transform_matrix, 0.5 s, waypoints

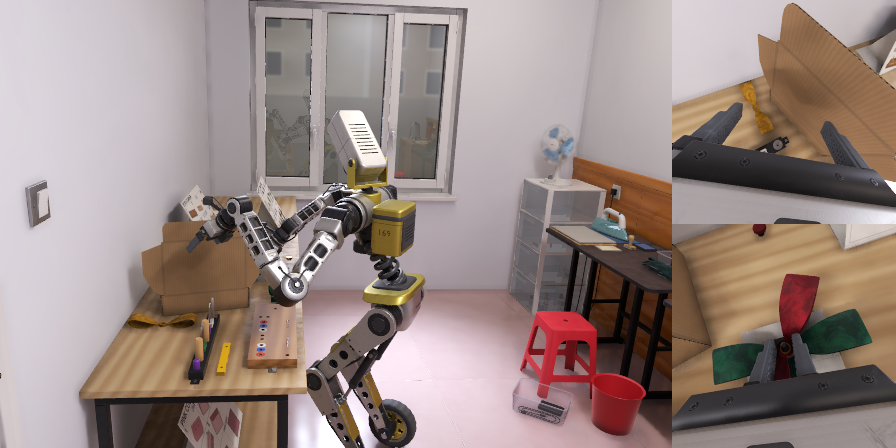R 532 -25 59, 60 30 -74, 45 -89 1, 24. L 405 449 281, 72 -7 -69, -11 -99 -1, 110. Base. Camera -670 1739 800, 42 -87 -26, -90 -44 3
right matrix: 0.661 0.449 0.602 0.532 0.336 -0.894 0.298 -0.025 0.671 0.005 -0.741 0.059; gripper: 0.024
left matrix: 0.688 -0.113 0.717 0.405 -0.089 -0.993 -0.072 0.449 0.720 -0.015 -0.694 0.281; gripper: 0.110
base: 0.000 0.000 0.000

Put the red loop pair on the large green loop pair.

right matrix: 0.660 0.449 0.603 0.532 0.336 -0.894 0.298 -0.025 0.672 0.006 -0.740 0.053; gripper: 0.000
